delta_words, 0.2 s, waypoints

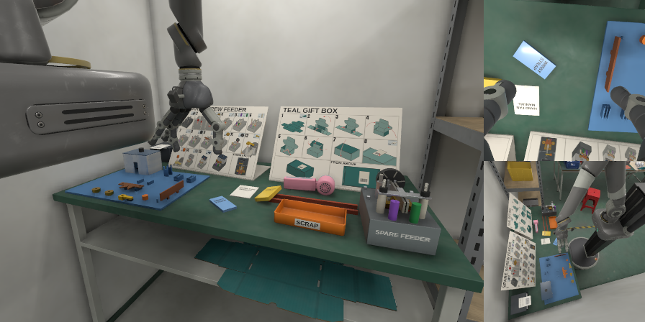R -133 149 690, 1 100 0, -94 1 35, 110, tips 0 -68 176, 30 125 157, 0 65 178, -30 125 157. Base. Camera 1130, 0 27 96, 100 1 0

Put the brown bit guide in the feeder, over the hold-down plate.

R left 49 down 11 away 19 tipleft 1 open 1t500500500i500499501m500501500r500500500 B500500500
